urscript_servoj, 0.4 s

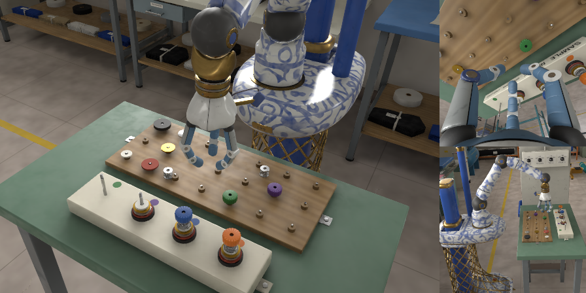R joints -32 31 -33 94 18 60 -27, 541 65 996, 1 -1 -100, 93 36 1, 30, tips 0 -23 146, 20 12 147, -20 12 147. Torso joints 541. Base. Camera 1065 374 1498, -69 -38 -62, -50 87 2
servoj([-0.5546, 0.5398, -0.5712, 1.6351, 0.3147, 1.0523, -0.4758])
rq_move(201)
set_thumb([0.000, -0.023, 0.146])
set_index([0.020, 0.012, 0.147])
set_middle([-0.020, 0.012, 0.147])
set_torso([0.541])
set_base([0.000, 0.000, 0.0000])

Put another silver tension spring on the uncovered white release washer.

servoj([-0.7963, 0.3823, -0.6109, 1.9562, 0.2644, 0.8803, -0.1318])
rq_move(200)
set_index([0.020, 0.012, 0.146])
set_base([0.000, 0.000, 0.0002])
